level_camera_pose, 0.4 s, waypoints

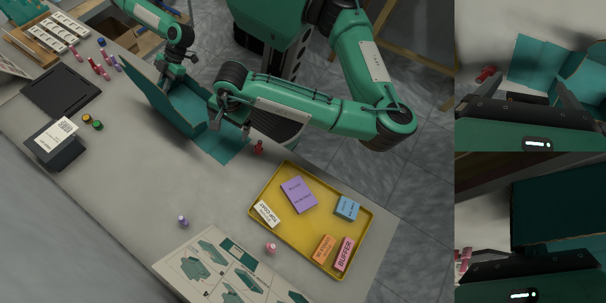R -247 724 622, -43 78 -46, 72 -1 -69, 16. L -2 659 421, -4 100 3, -83 -4 56, 110. Base. Camera 752, -1 89 46, 100 1 0
R438681406457578454572499431016 L500665355496600503417496556110 B500500500

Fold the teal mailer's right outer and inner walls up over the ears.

R438683405455576453572500430016 L499675353496600504428495569110
